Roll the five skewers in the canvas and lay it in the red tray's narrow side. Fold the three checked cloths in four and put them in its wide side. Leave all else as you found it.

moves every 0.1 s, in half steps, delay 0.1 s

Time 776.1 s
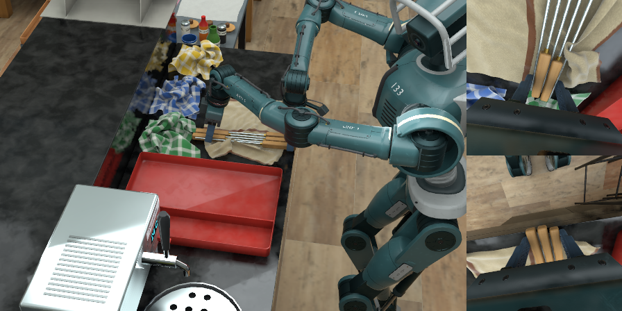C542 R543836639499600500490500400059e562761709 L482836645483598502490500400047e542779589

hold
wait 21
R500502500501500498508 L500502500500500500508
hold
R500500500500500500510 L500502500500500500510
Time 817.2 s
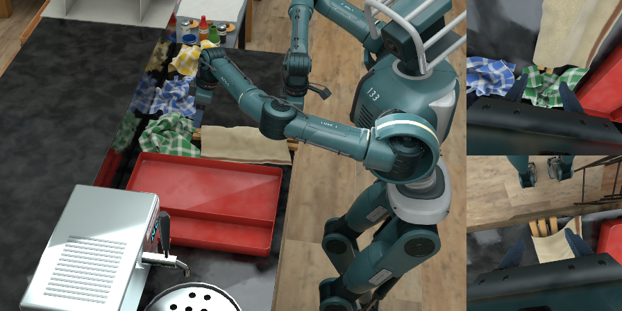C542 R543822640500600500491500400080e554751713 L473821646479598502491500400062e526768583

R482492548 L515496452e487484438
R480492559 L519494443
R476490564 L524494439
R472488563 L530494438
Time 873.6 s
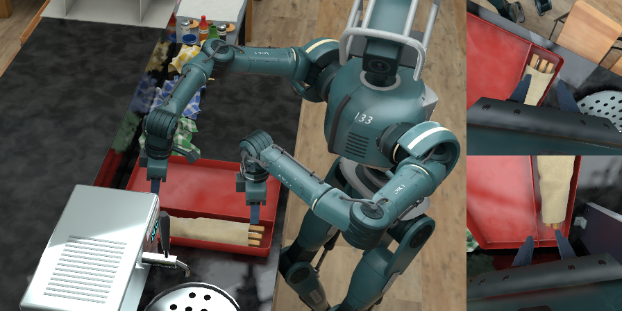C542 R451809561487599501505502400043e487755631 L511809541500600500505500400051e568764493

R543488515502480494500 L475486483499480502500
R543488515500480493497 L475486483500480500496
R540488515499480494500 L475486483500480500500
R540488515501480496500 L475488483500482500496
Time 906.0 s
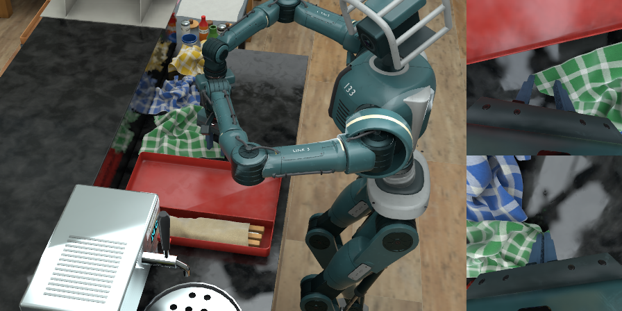C542 R486831670500600500593500537003e539769723 L487835627499600500417499556038e509780555

L500512500
L500510500
L500506500500500500497
L500506500500500500509e500496500
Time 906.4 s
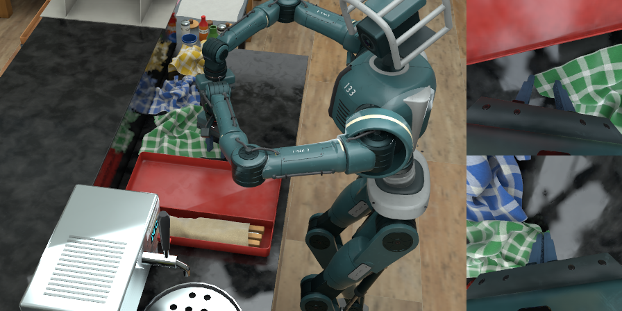C542 R486831670500600500593500537003e539769723 L487837627499600501417499556038e509781555

hold
hold
hold
hold
L500506500500500500496
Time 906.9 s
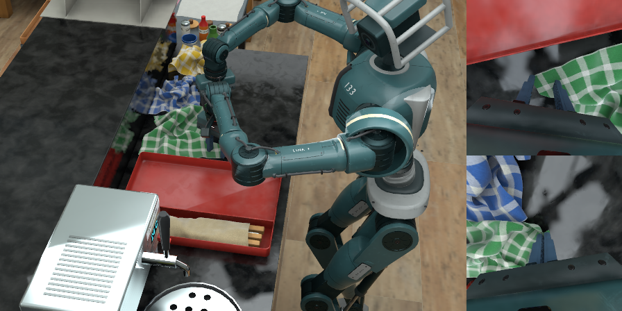C542 R486831670500600500593500537003e539769723 L487837627499600501417498556037e509780555

L497506501
L496506502500500500495
L495506504
L496506502500500500495
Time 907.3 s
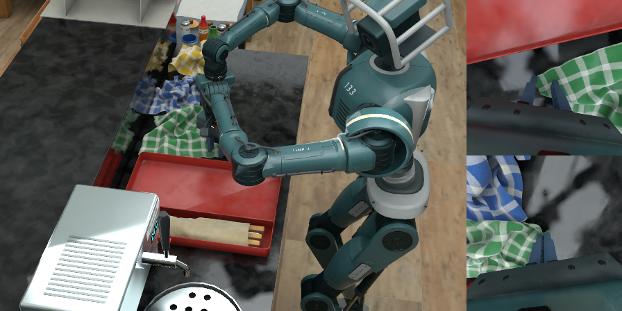C542 R486831670500600500593500537003e539769723 L487837628499600501417498556029e509780555

L496506502
L496504502500500500495
L496504502
L496504502500500500495
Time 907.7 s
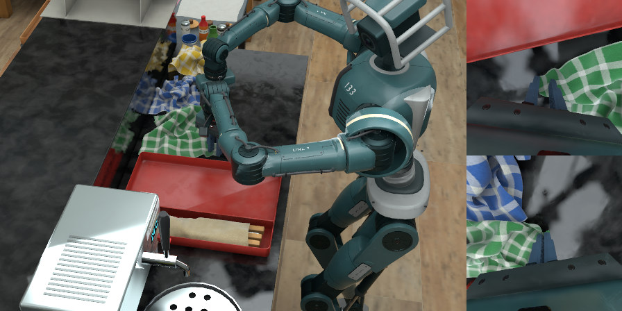C542 R486831670500600500593500537003e539769723 L486837628499600501417498556019e509780556

L495504504
L495504504498500499495
hold
L496504502500500500497
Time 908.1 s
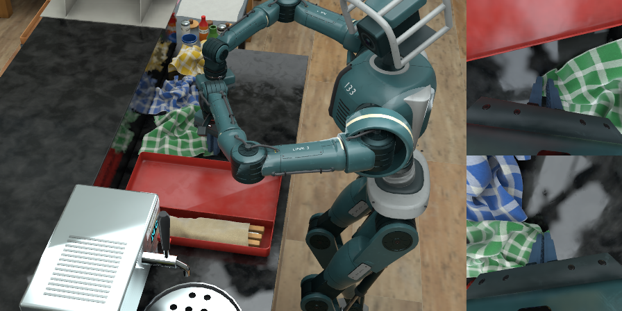C542 R486831670500600500593500537003e539769723 L485837629499600501417499556009e509780557

L496506502
L498506503500500500497
L496504502
hold
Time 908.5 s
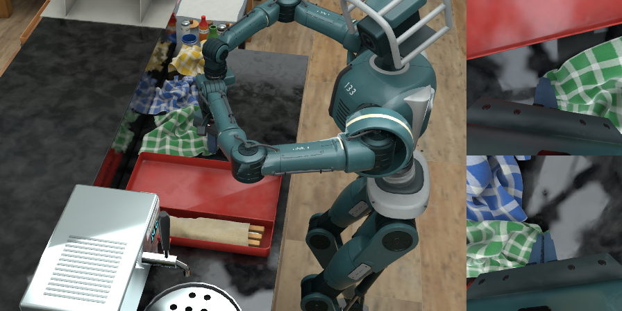C542 R486831670500600500593500537003e539769723 L484837629499600501417498556000e508780557

hold
hold
R506500502500496500500 L506506499
R513502502500492500500 L511506495
R519502501500492500500 L517504492
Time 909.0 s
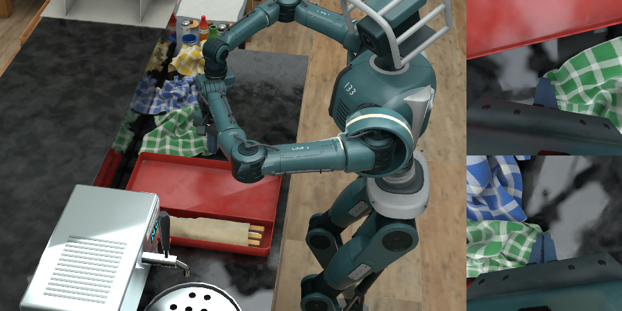C542 R486831670500600500593500538003e539769723 L484837629499600501417498556000e508780557

R523502501498494499500 L521506490
R527502504498494499500 L526506491
R531504504500492500500 L528504490
R534504504500492500500 L530506489
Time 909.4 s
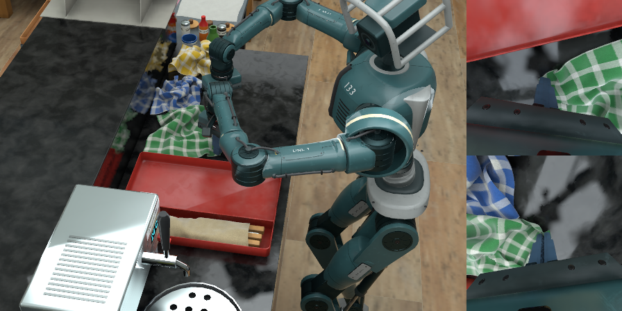C542 R491831670500600500590500543003e542769726 L489837628498600501417498556000e509781555

R535504505501492498500 L531506487
R535504505501492498500 L532504485
R537504503500492500500e516494516 L532506485
R535504502500492500500 L533504486e503498485
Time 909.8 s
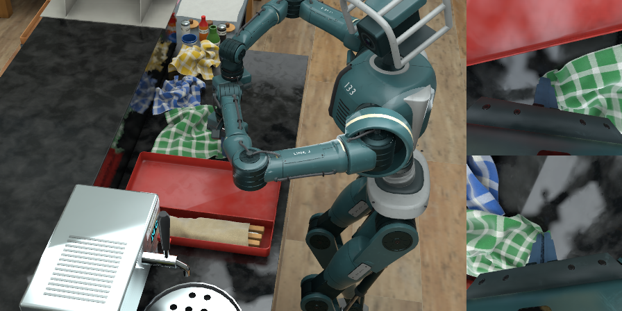C542 R499832671500600500588500548003e545769731 L495837625498600501417498556000e510781551

R534502504500492500500 L533504486e503498485
R531502504500492500500 L528504487e502498489
R528504502499492497500 L525504488
R523502501499492497500 L524504490499500497500
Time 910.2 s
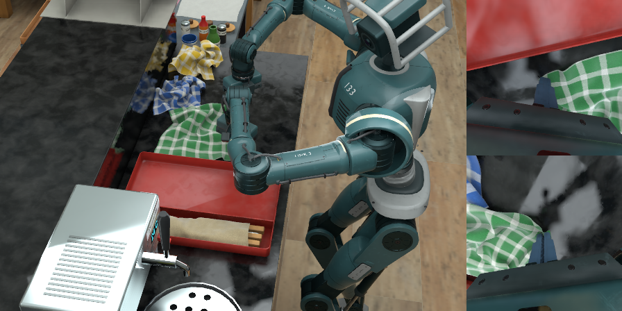C542 R507833672499600500584500553003e549768734 L501837623498600501417498556000e510781548

R521502502500492500500 L521504490
R513502502500494500500 L516504491
R509502501500494500500 L512504493498502499510
L509500494498508499500
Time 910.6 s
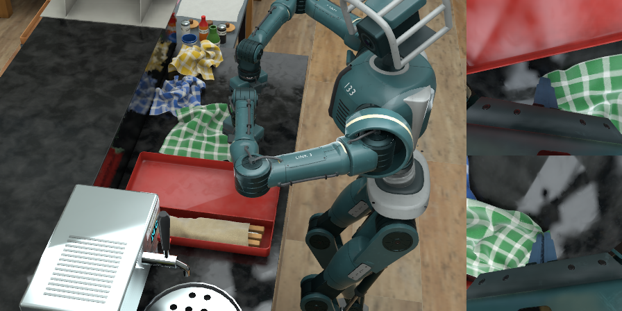C542 R511833673500600500581500558003e551769736 L506837621499600501417498556000e511781546

R500500500500498500500 L506494495498514499518
L503486495498516499500
L503480495500516500509
L502478497500516500500
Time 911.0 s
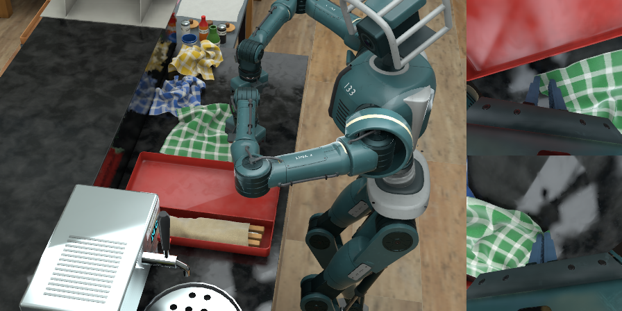C542 R511833673500600500580500560003e551769736 L507835620500600500422499563018e511780545

L501478498498514499509
L501480498498516499500
L501486498500516500500
L501492498
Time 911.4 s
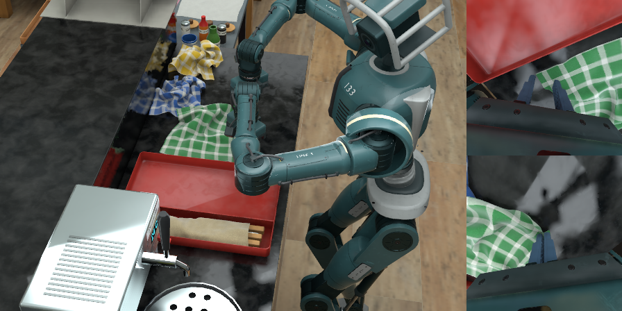C542 R511833673500600500580500560003e551769736 L508831620500600500431500572036e511778545

hold
hold
hold
L497502501500488500500
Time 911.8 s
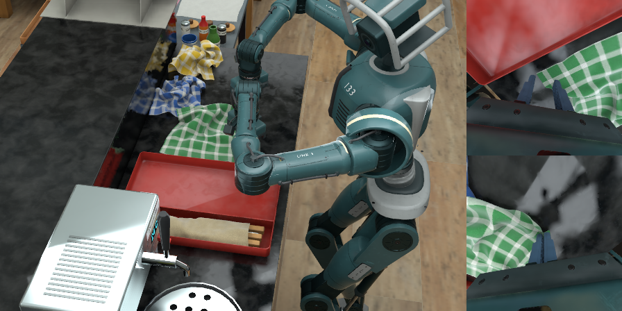C542 R511833673500600500580500560003e551769736 L508830619500600500433500575036e511777544

L496502499500474500500
L494504501500468500500
L493504500500468500500
L493504500500470500500
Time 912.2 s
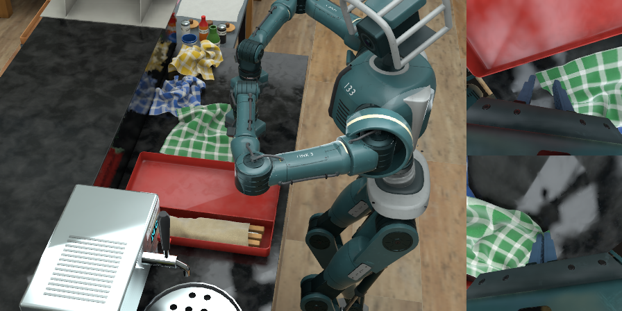C542 R511833673500600500580500560003e551769736 L507830619500600500421500561036e511778545

L491504499500470500503e500498500
L491506499500470500500e500496500
L493506500502468501500
L496506499502468501500
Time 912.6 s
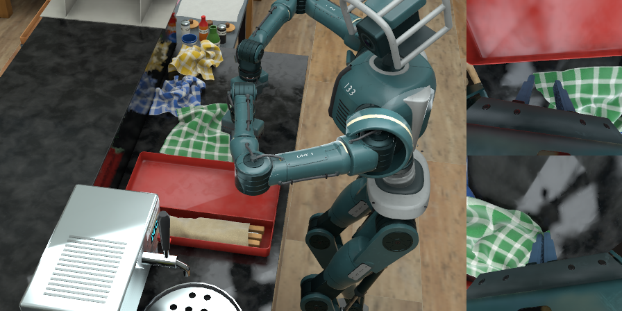C542 R511833673500600500580500560003e551769736 L505831619500600500409500541039e511778545

L498506499500472500500
L498508499500484500500
L500510500
L500514500
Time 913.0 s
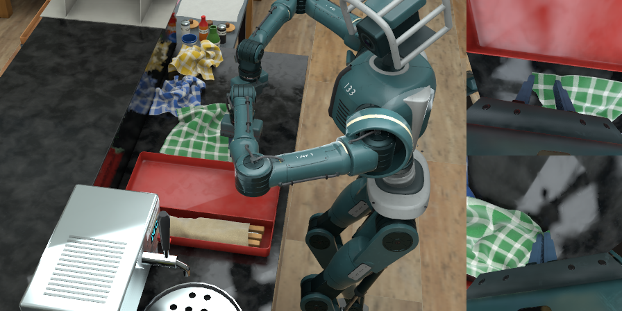C542 R511833673500600500580500560003e551769736 L504833619499600500403499525039e511779544

L500514500500500500500
L500514500
L500514500
L500512500
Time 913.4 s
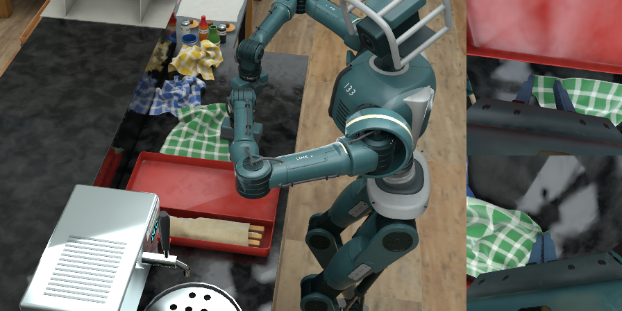C542 R511833673500600500580500560003e551769736 L504836619499600500403499525039e511780544

L500510500
L500508500500500500497
L500508500500500500496
hold
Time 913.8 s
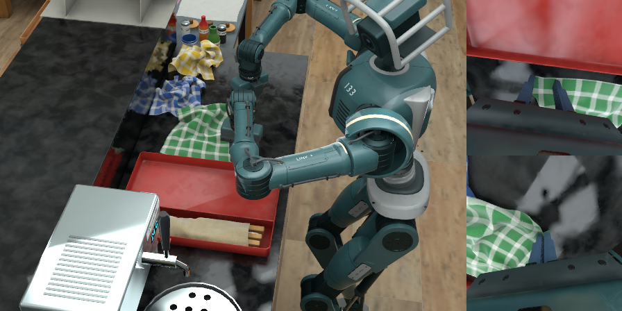C542 R512833673500600500580500560003e551769736 L504837619499600501403499525035e511781544

L498506499500500500503
hold
hold
R500500500
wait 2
L498508499500500500495
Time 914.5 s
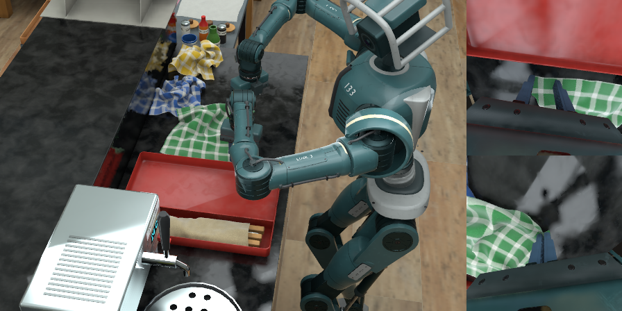C542 R512833673500600500580500560003e551769736 L504837619500600501403499525038e511781544

L497508501
L496506499
L494506501497500501495
hold
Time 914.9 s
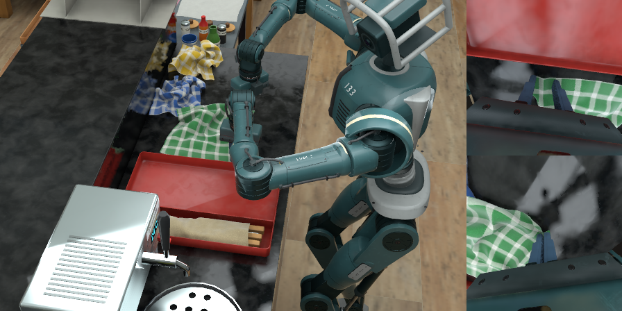C542 R512833673500600500580500560003e551769736 L504837619500600501403500525029e511781544

L497506501500500500495
L496506499
L496506499500500500495
L494506501
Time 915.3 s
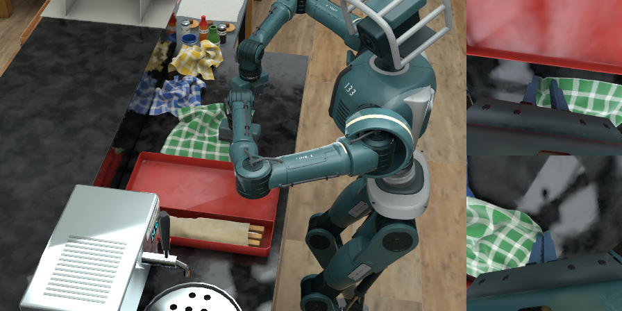C542 R512833673500600500580500560003e551769736 L503837619500600500403500525023e511781545

L494506501500500500495
hold
L496506499500500500496
hold
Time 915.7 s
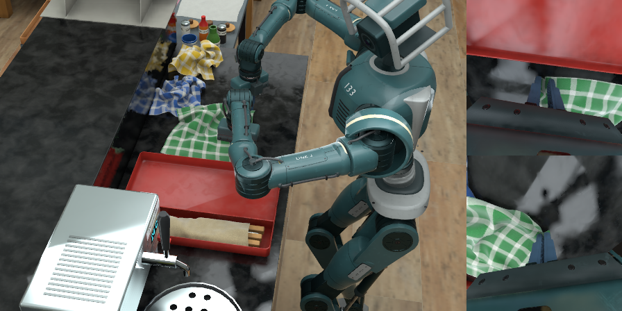C542 R512833673500600500580500560003e551769736 L502837620500600501403499525010e511781545

L496506499500500500497
L494506501
L494506501500500500497
hold
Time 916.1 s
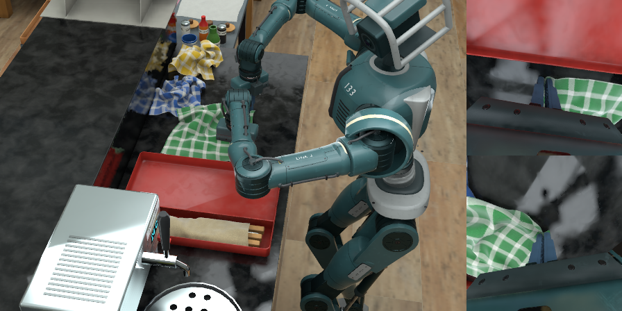C542 R512833673500600500580500560003e551769736 L501837620500600501403499525003e511781545

hold
hold
R500496500497504501500 L499500497
R500490500494508501500 L499494497498500499505
R501486498492508502500 L499486497
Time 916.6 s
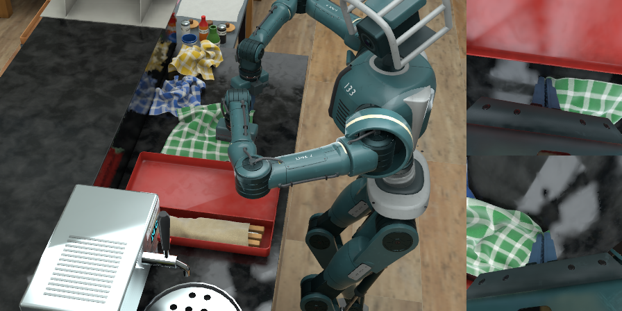C542 R512833673500600499581501558003e551769737 L501837620500600501403499525003e511781545

R503484499492508502500 L501478498
R503482499493508500500 L502474497500502500500
R503480499493510500500 L502472497
R503478499492510502500 L502470497
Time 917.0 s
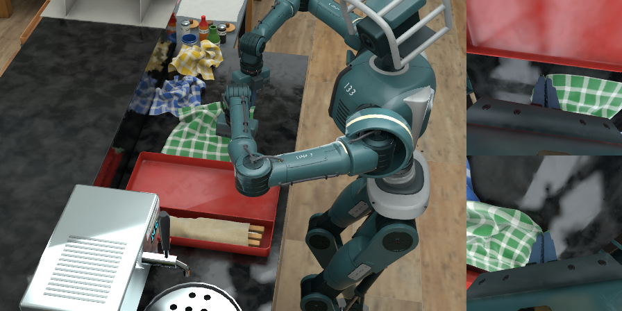C542 R512830673499600493585504553003e554769739 L501833619500600500403500525003e511779545

R504478498492508502500 L501468498
R504476498493508500500 L501468498e501476498
R502474497493510500500 L501468498
R504474498492510502500 L501468498498502499500
